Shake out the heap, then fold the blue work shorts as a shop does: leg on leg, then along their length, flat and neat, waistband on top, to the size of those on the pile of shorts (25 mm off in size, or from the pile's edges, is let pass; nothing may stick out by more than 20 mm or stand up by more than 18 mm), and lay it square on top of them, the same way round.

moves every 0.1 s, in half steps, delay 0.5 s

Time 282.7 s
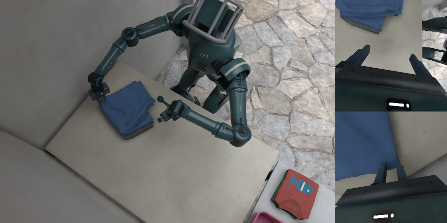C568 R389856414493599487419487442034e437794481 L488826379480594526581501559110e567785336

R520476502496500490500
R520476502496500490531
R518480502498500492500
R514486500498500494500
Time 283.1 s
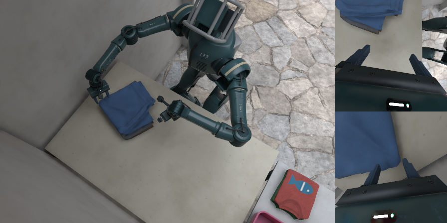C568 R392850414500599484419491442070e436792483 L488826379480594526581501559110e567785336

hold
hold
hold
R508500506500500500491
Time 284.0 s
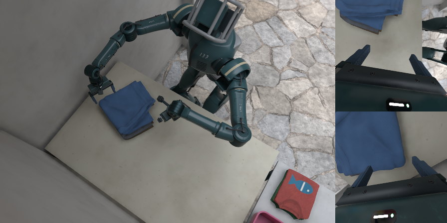C568 R397844414508598481418496442110e435790487 L488826379480594526581501559110e567785336

R538496526
R538496524500500500476
R530498522
R522498516
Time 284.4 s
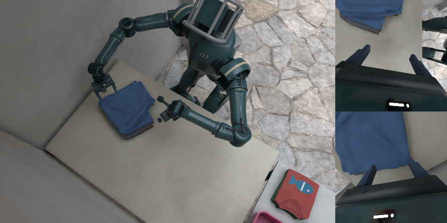C568 R403844419508598481418495442078e433789497 L488826379480594526581501559110e567785336

R512500508
hold
hold
L482502498500500500493
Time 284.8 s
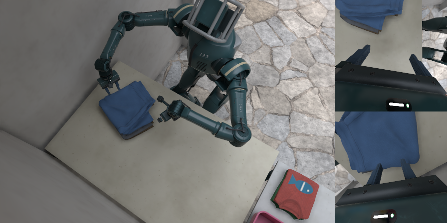C568 R410843424507598481419495442042e432789506 L488826379480594526581501559110e568785336

L460504495500500500479
L436508491498500500500
L422510489498500500475
L418514491498500502500
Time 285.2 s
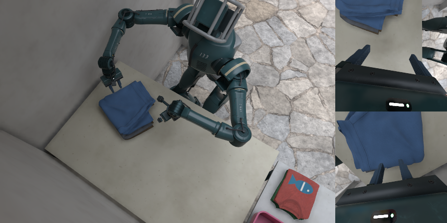C568 R412843426507598481419495442040e432789508 L488826379480594526581501559110e567785336

L418518491496500502479e434498517
L418524491496498502500e434496521
L420526491496498502480e436504523
L422528493
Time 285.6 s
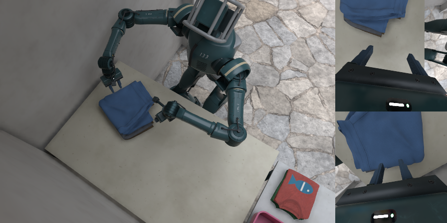C568 R412843426508598481419495442040e432789507 L476827378480595526581501559081e557785337

L424530493498500502480
L426532493496500502500
L430534495496498502482
L430534497496498502500
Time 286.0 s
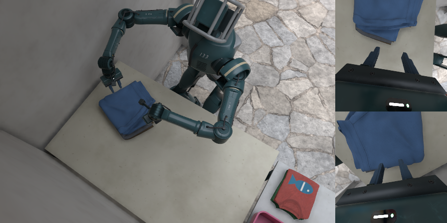C568 R412843426508598481419495442040e432789507 L461831376479595524580502560056e542785342

L432538495494498502488
L434542493490500502500
L438548495486498500496
L440554495482498500500
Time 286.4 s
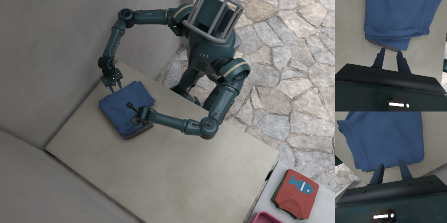C568 R412843426507598481419495442040e432789507 L445837375479595522580504560028e529788348

L442556495482498500495
L454550495486498498500
L468536498490498500500
L484520498
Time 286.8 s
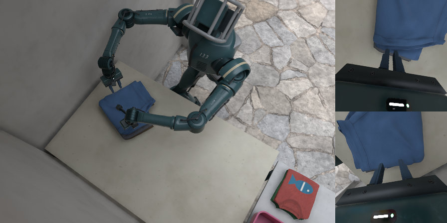C568 R412843426508598481419495442040e432789507 L431845374478596518580507560007e516792358

L494508498496500502500
L498500498498500500500
L500500500
hold
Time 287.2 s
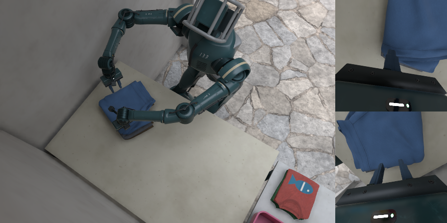C568 R412843426508598481419495442040e432789507 L421856373480598507579512560000e506797371

hold
L500504500
L500508500
L500508500
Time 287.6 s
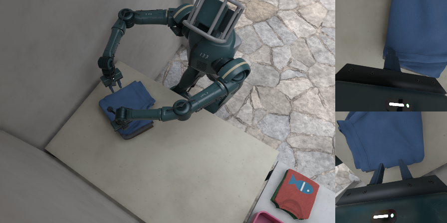C568 R412843426508598481419495442040e432789507 L419858373479598505579514560000e505797373

L500508500
L500508502
L500508502
L500508500
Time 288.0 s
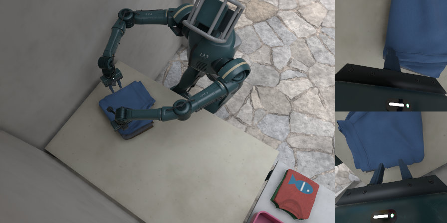C568 R412843426508598481419495442040e432789507 L419858373479598505579514560000e505797373

L500508500
L500508500
L500506500
L500506500
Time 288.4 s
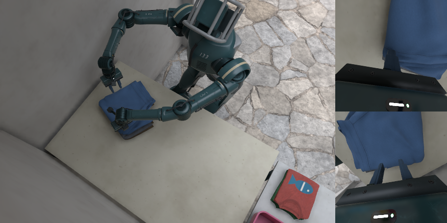C568 R412843426508598481419495442040e432789507 L419860373479598505579514560000e505798373

L500508500
L500508500
L500508500
L500508500
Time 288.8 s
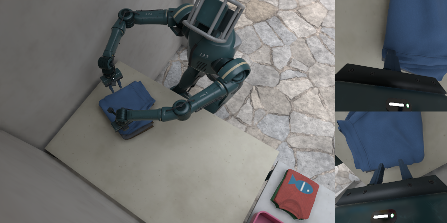C568 R412843426508598481419495442040e432789507 L419861373479598505579514560000e505799373

L500510500
L500510500
L500508500
L500508500
